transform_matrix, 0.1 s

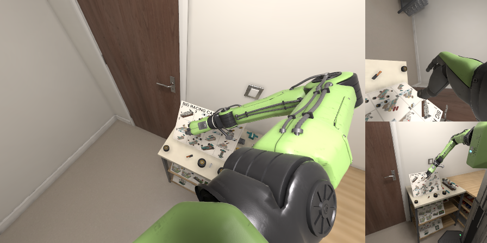R 391 -341 285, 50 -17 -85, 35 94 2, 42, tips 15 8 124, 15 86 126, 6 44 74, -10 40 66. Base. Head -38 52. Camera 109 -46 882, 49 -38 -79, -61 -79 0
matrix: -0.790 0.352 0.503 0.391 0.307 0.936 -0.173 -0.341 -0.531 0.017 -0.847 0.285; gripper: 0.042; thumb: 0.015 0.008 0.124; index: 0.015 0.086 0.126; middle: 0.006 0.044 0.074; ring: -0.010 0.040 0.066
base: 0.000 0.000 0.000
head: -0.662 0.909

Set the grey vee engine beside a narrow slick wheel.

matrix: -0.732 0.441 0.519 0.419 0.376 0.897 -0.232 -0.388 -0.568 0.025 -0.823 0.289; gripper: 0.037; thumb: 0.015 0.011 0.124; index: 0.015 0.082 0.126
